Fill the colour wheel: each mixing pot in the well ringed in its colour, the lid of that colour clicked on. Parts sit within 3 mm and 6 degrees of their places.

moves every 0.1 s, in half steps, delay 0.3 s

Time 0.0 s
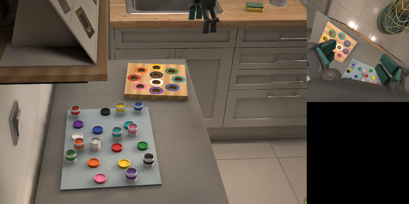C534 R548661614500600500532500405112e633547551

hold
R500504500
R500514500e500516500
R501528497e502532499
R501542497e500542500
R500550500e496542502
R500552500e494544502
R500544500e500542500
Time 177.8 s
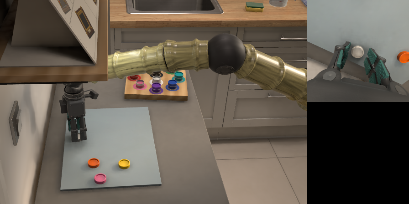C534 R440733544500600500532500405050e553642521

hold
R500500500500500500486
hold
hold
R502500499
hold
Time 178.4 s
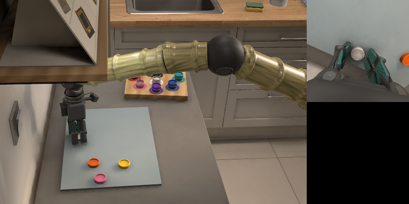C534 R440735544500600500532500405047e552642521

hold
R499500498500500500464
hold
hold
hold
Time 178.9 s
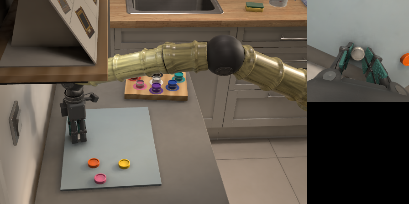C534 R440735544500600500532500405035e552642521

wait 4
R503484501
R503464503e508486499
R510442513499494503500e517468504
R522432526497488503500e526450515
R539440551497484503500e533436527
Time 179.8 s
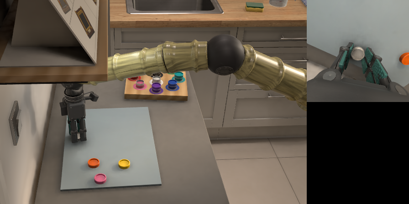C534 R440732544500600500532500405035e553641521

R552456571497482503500e539430535
R561478583495480504500e540432544
R567492585495480504500e538438549
R567498585497480503500e536442554
R565498585497480503500e534446559
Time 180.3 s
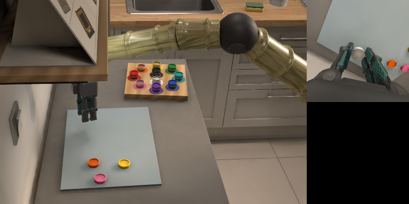C534 R453719561495600496548499412035e563624529

R564498584497480503500e534452564
R564500584497480503500e536456569
R565498585497480503500e538460573
R567498586495480504500e538462579
R567498585495480504500e541466580
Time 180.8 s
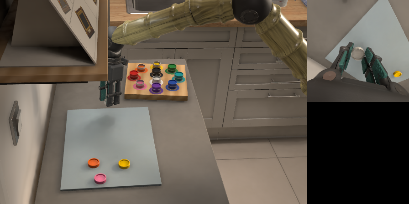C534 R470719585492599491564498423035e573610546

R564498584495482504500e541470580
R564498584497482503500
R565498585497480503500
R567498585497480503500
R566500583495480504500e547486584
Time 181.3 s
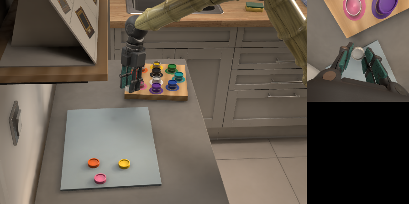C534 R486719605490599486576498435035e585600568

R560500579495482504500
R555500572497482503500
R548502562499486503500
R537504547498490501500
R527508532500492500500
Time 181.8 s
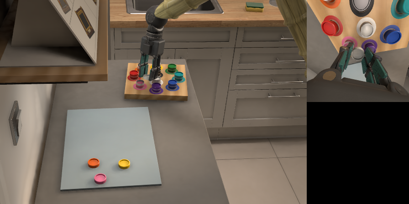C534 R503719628489597480587500450035e598597591

R518510521500494500500
R509508511
R504504505
R502502499
hold
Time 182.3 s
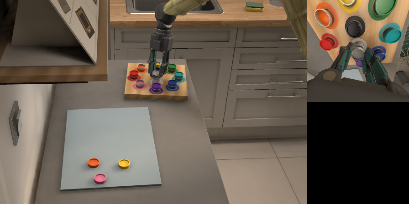C534 R510721636489597478590500456035e603598600

hold
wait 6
R500504500
R498510501e491506499
R497514499e491506499
R498512496e494506501
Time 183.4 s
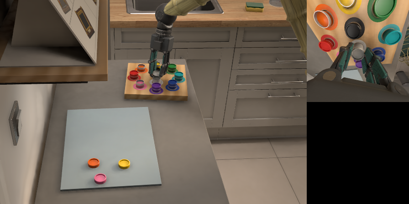C534 R510722636489597479590500456035e602598600

R499508492e496502500
R498502490502500499500e492500491
R496502491513500495500e477496456
R496504491524500490500e459496420
R496502491529500486500e449498402
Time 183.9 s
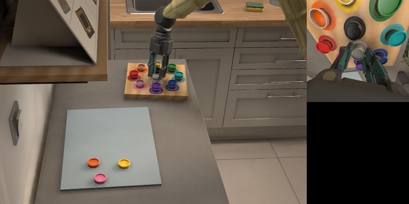C534 R509725635490597480590500456035e600599599

R498504494527500486500e451504406
R499512498517500493500
R501518502
R503524503
R503530503
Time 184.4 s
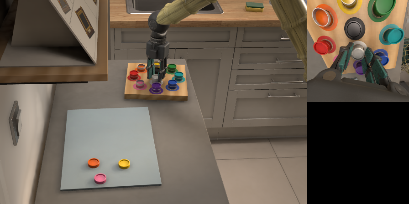C534 R508726634500600500590500456035e589599579

hold
hold
R501526502
hold
R501522502
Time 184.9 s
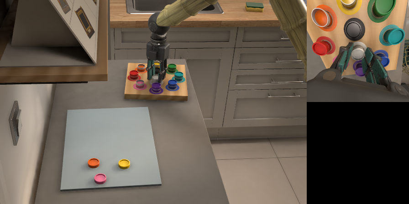C534 R509727634499600500590501456035e589599579

R501510502
R501500502502500499515
R501496502
hold
hold
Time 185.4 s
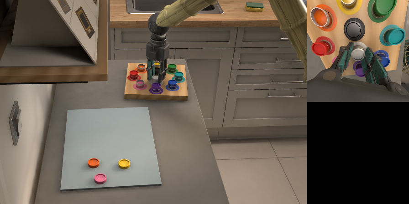C534 R509728634500600500590500456037e589599579

R502496499
R500492500
R499484498
R497474484
R495466467
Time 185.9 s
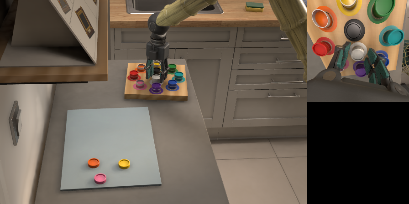C534 R509726635500600501590501456050e589599579

R488470442e507488456
R484480418500502500500e501490441
R480490402e498492434
R479496394e495496433
R478498392498502501500e497498432
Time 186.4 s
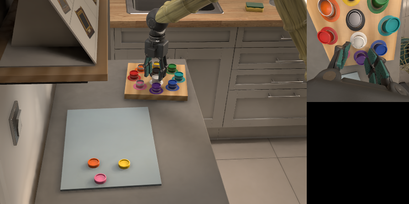C534 R506720623500600501589501455050e591596569

R479500389
R479500389499502498500
R478498392499502498500
R476498393498502501500e498506434
R478500392498502501500
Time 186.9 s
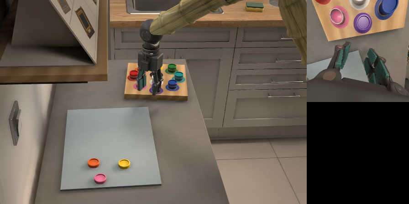C534 R499719591500600501589500454050e590596550

R477500390500502500500
R477500390500502500500
R478498392498502501500e502512438
R478498392498502501500e501516436
R477500390498502501500e502518438
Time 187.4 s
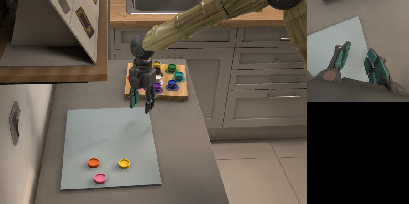C534 R493720564500600501588500452050e590598532

R478500392498504501500e501518441
R479500394e500520444
R479500394500502500500
R478504398
R481510410
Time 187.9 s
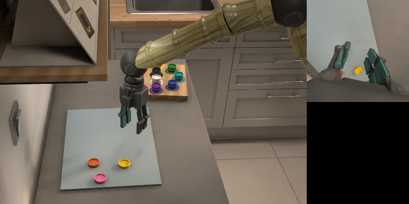C534 R487720532500600500586500450050e590603514

R485522428498502501500
R489530448e487518486
R494534470e482508510
R497526488e485502515
R500516496e491502508
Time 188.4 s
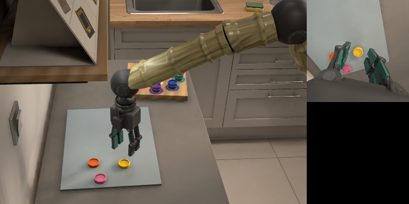C534 R483724513500600501586500448050e588609504

R501510497
hold
hold
hold
hold
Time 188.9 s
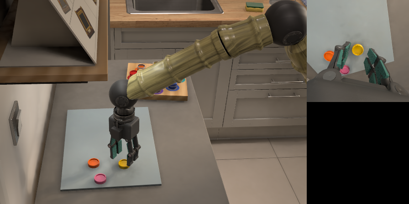C534 R482728511500600500586500448050e586610506

hold
R500510500
R501520502
R501526502
R500524500
R500518500
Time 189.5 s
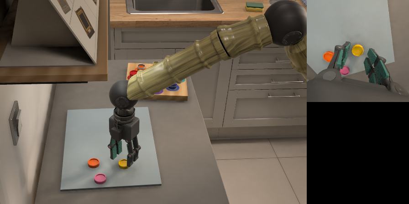C534 R482731512500600500586500448050e585611506

R500512500
R500506500
hold
R500500500500500500486
hold
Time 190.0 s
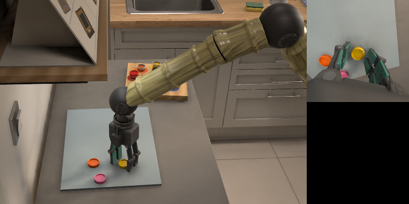C534 R482735512500600500586500448050e583612506

hold
R502500499
hold
hold
R500500500500500500464
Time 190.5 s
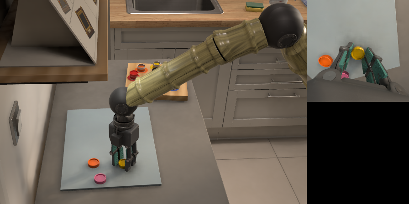C534 R482735512500600500586500448036e583612506

hold
hold
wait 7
R501482502
R501462506
R503440518498500501500e524476511
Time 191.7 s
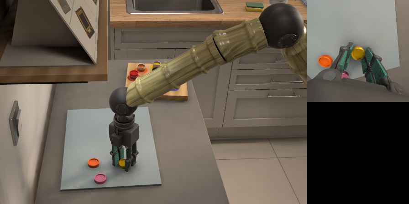C534 R482735512500600500586500448035e583612506

R507432536
R512444564496500502500
R516460593496500502500
R520480607494500502500
R520494609e506472569
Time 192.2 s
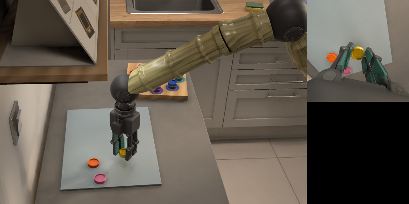C534 R484721520499600499586500448035e589605512

R520500609497500503500e503478564
R520500609497500503500
R521500611496500502500
R519498611496500502500
R519500611e505488574
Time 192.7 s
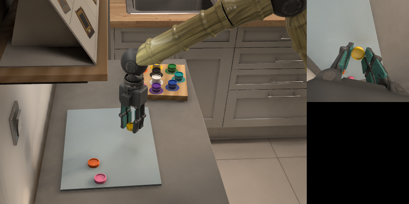C534 R488719546496600495586500448035e591597533

R520498609497502503500e506492571
R520498607497500503500e508494575
R521500611496500502500e508496579
R521500611496500502500e508498579
R520500609496500502500
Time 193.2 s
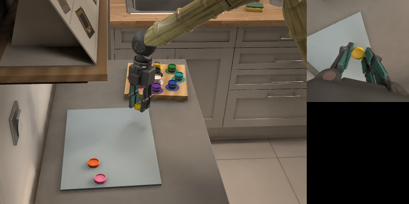C534 R494719576494599491585500448035e593594555

R520498609497500503500
R520498609
R519500611499500503500e512510573
R518500608496500502500e512512573
R520500609496500502500e513514575
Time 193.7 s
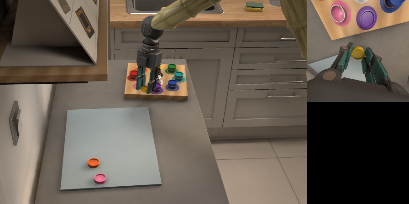C534 R500719610492599487586500448035e596594578

R520498609497500503500e514516574
R520498609497500503500e514520574
R520498607496500502500e502522556
R518500603496500502500e492522538
R516502593499500503500e485522526
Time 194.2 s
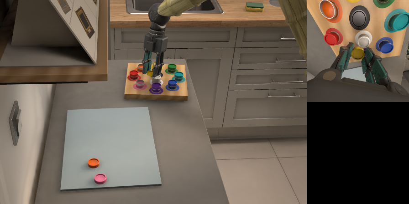C534 R505719640489598483586500448034e600599599

R515502576499502503500e481520517
R513504562e487518521
R508508544500500500500e495518524
R506512530498500501500e499514522
R504508514
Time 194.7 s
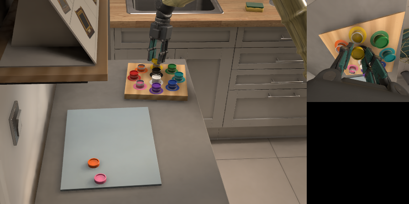C534 R509719662488597480585500448034e597605607

R502504504
hold
hold
hold
hold
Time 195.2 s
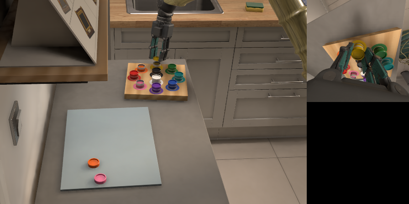C534 R510722668487597479585500448034e597607610

hold
hold
hold
R501498497
hold
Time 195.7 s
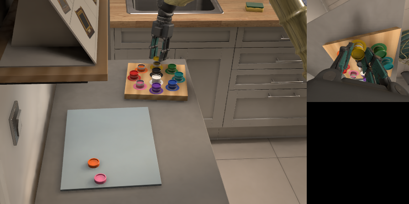C534 R510722668487597479585500448034e597607611

hold
R501496497
hold
R501498497
hold
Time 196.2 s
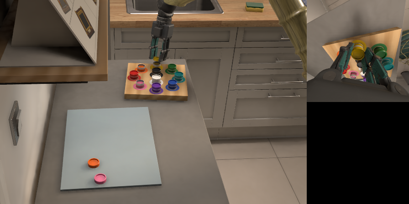C534 R510722667487597479585500448034e597607611

hold
hold
R498510496
R498520494
R496516491
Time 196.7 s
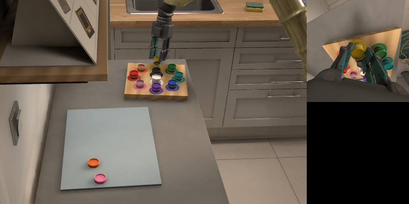C534 R510722667487597479585500448034e597607610

R495506489502500499500
R495500489513500495500
R498500490523500488500
R498502490528500484500
R498504490528500484500
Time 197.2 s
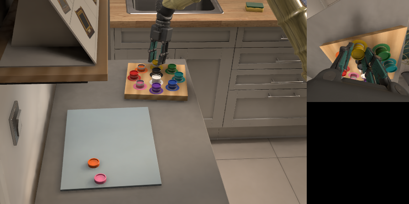C534 R509726666490598485585500448035e594607607

R499510494518500490500
R502518499
R502526504
R503530503
R502530499
